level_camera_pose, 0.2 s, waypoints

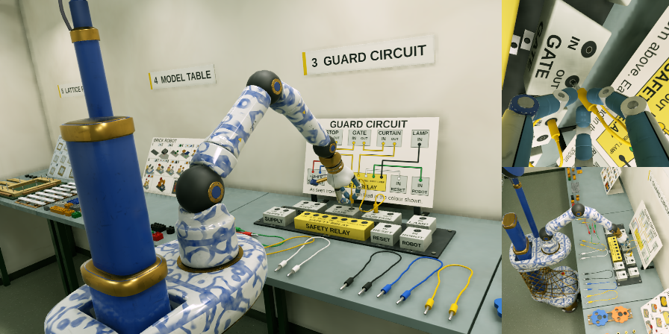R 295 487 1396, 36 85 39, 57 -53 63, 14, tips 0 -19 146, 12 4 147, -13 4 146. Base. Camera 1322, -3 24 97, 99 12 0
R574622599536585539557447563014t500500500i500500500m500500500 B500500500

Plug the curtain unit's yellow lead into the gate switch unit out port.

R574622599536585539557447563000i498500499m503500499
